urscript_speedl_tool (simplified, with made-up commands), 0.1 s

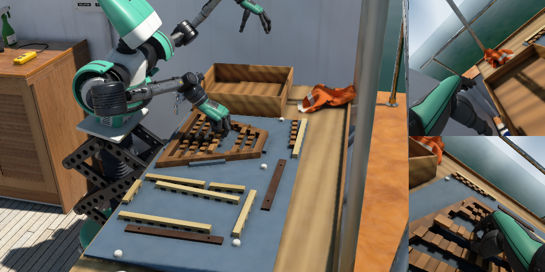R 13 776 1453, 4 100 9, 95 -1 -33, 0, tips 14 33 124, 21 61 126, 6 34 76, -12 63 122, -19 33 63. L 186 576 2001, 0 100 0, -95 0 32, 96, tips 15 12 123, 21 -106 124, 4 -106 125, -12 -107 122, -28 -104 102. Base. Camera 1677, -3 48 88, 100 6 0

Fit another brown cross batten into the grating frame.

right: speedl(in_tool([0.003, -0.005, 0.003, 0.00, 0.00, 0.00]), a=5)
right: rq_move(255)
right: set_thumb([0.000, 0.000, 0.000])
right: set_index([0.000, 0.000, 0.000])
right: set_middle([0.000, 0.000, 0.000])
right: set_ring([0.000, 0.000, 0.000])
right: set_little([0.000, 0.000, 0.000])
left: speedl(in_tool([0.000, 0.000, 0.000, 0.00, 0.00, 0.00]), a=5)
left: rq_move(0)
left: set_thumb([0.000, 0.000, 0.000])
left: set_index([0.000, 0.000, 0.000])
left: set_middle([0.000, 0.000, 0.000])
left: set_ring([0.000, 0.000, 0.000])
left: set_little([0.000, 0.000, 0.000])
set_base([0.000, 0.000, 0.00])
